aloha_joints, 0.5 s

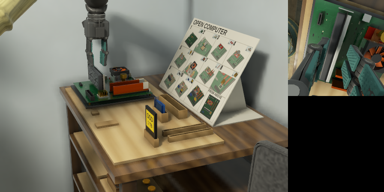R joints 129 9 41 87 -39 -61 -16, 792 33 137, -4 2 -100, 88 -46 -4, 34. Torso joints 588. Camera -215 -1078 544, 71 62 -35, 66 -76 -1
[2.248, 0.151, 0.723, 1.516, -0.689, -1.070, -0.278, 0.30, 0.588]

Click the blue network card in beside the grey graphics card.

[2.309, 0.339, 0.643, 1.663, -0.778, -1.041, -0.346, 0.30, 0.590]
